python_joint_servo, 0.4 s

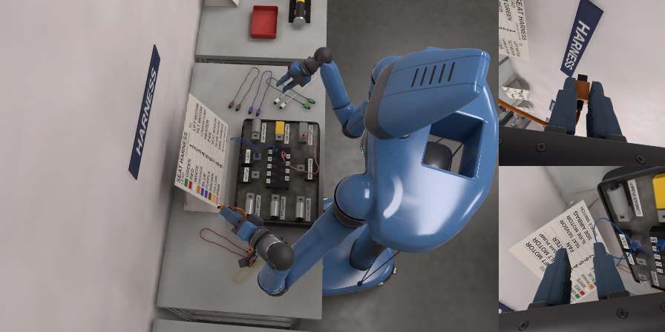R joints 37 7 129 45 -107 -106, 481 -331 351, 63 38 -68, -76 8 -65, 28. L joints 57 50 140 84 -108 -57, 427 366 706, 87 -39 -29, 40 25 88, 17. Torso joints 845. Base. Camera 172 714 1986, 18 -36 -91, -94 -34 -4
right.servo_j([0.653, 0.119, 2.247, 0.791, -1.875, -1.847])
right.gripper.move(0.028)
left.servo_j([1.000, 0.866, 2.450, 1.474, -1.885, -0.991])
left.gripper.move(0.017)
torso.move(0.845)
base.move(0.000, 0.000, 0.000)

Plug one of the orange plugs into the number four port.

left.gripper.move(0.000)
